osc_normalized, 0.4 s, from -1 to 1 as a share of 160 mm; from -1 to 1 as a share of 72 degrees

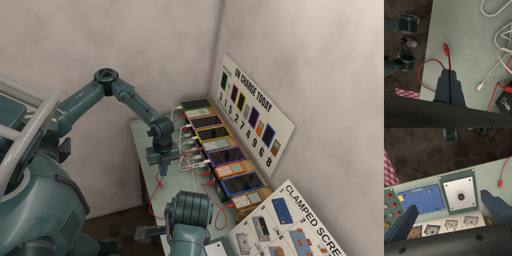R 362 -206 268, 0 0 -100, 0 100 0, 110. L 412 162 102, 0 -10 -100, 100 3 0, 1. Base. Camera 257 -405 866, 30 68 -67, 94 -33 9

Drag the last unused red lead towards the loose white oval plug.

[0.000, 0.000, 0.000, 0.000, 0.000, 0.000, -1.00, 0.010, 0.075, -0.032, 0.006, -0.003, -0.009, 0.99, 0.000, 0.000, 0.000]
